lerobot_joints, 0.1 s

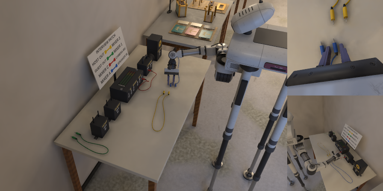R joints 83 84 -102 105 112 -79 -90, 622 -139 15, -15 48 -87, 95 31 0, 26. Torso joints 638. Base. Camera 138 1508 1361, 30 -70 -65, -92 -40 0
{"j1.pos": 83.2, "j2.pos": 83.9, "j3.pos": -101.5, "j4.pos": 104.8, "j5.pos": 111.5, "j6.pos": -79.3, "j7.pos": -90.5, "grip.pos": 24, "t1.pos": 638.3, "forward.pos": 0.0, "left.pos": 0.0, "turn_left.pos": 0.0}

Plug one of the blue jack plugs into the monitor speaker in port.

{"j1.pos": 83.2, "j2.pos": 83.8, "j3.pos": -101.7, "j4.pos": 104.7, "j5.pos": 111.3, "j6.pos": -79.2, "j7.pos": -90.5, "grip.pos": 0, "t1.pos": 638.1, "forward.pos": -0.1, "left.pos": 0.0, "turn_left.pos": 0.0}
